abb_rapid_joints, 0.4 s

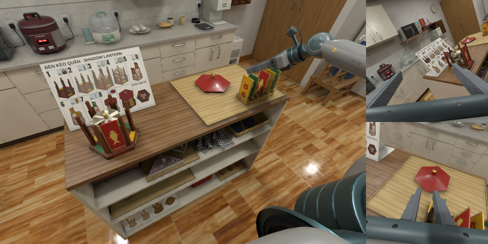R joints 103 92 -102 90 -68 42 -28, 618 -655 211, 76 23 -61, 28 -96 -1, 30. L joints -3 40 54 118 -69 78 -53, 464 474 293, 75 -66 -7, -64 -70 -32, 128. Torso joints 724. Base. Head -28 45. Camera 125 -38 582, 63 -33 -70, -46 -89 0
T_ROB_R: MoveAbsJ [102.9,92.3,-102.0,90.3,-68.4,42.4,-28.1], vmax, fine, tool0;
T_ROB_R: g_MoveTo 29.8;
T_ROB_L: MoveAbsJ [-3.3,40.3,54.1,118.3,-69.1,77.8,-52.7], vmax, fine, tool0;
T_ROB_L: g_MoveTo 128.0;
Set_torso [724.2];
Set_base [0.0,0.0,0.0];
Set_head [-27.5,44.6];

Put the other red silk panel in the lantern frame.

T_ROB_R: MoveAbsJ [99.5,91.5,-100.2,77.6,-69.8,40.2,-26.0], vmax, fine, tool0;
Set_base [0.0,0.1,0.0];
